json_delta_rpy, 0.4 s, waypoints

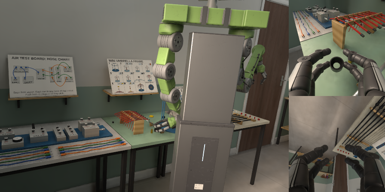R 428 -519 439, 35 -31 -88, 53 84 -9, 39, tips 18 -28 147, 18 27 146, -18 27 146, -18 -27 146. L 303 213 66, 5 90 -43, 100 -7 -4, 27, tips 18 21 147, 18 -22 147, -18 -23 147, -18 24 147. Base. Camera -1236 337 639, 98 -1 -22, 0 -100 7

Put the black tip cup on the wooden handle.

{"right": {"position": {"x": 1.0, "y": -0.8, "z": -0.7}, "thumb": {"thumb_x": 0.0, "thumb_y": -0.2, "thumb_z": 0.0}, "index": {"index_x": 0.0, "index_y": 0.7, "index_z": 0.5}, "middle": {"middle_x": 0.0, "middle_y": 0.7, "middle_z": 0.5}, "ring": {"ring_x": 0.0, "ring_y": -0.7, "ring_z": 0.5}}, "left": {"position": {"x": 85.4, "y": -42.7, "z": 25.8}, "rotation": {"roll": 8.9, "pitch": 10.4, "yaw": -18.0}, "thumb": {"thumb_x": 0.0, "thumb_y": 0.2, "thumb_z": 0.0}, "index": {"index_x": 0.0, "index_y": 0.0, "index_z": 0.4}, "middle": {"middle_x": 0.0, "middle_y": 9.0, "middle_z": -3.1}, "ring": {"ring_x": 0.0, "ring_y": -9.1, "ring_z": -3.1}}, "base": {"forward": 0.1, "left": 0.1, "turn_left": 0.0}}
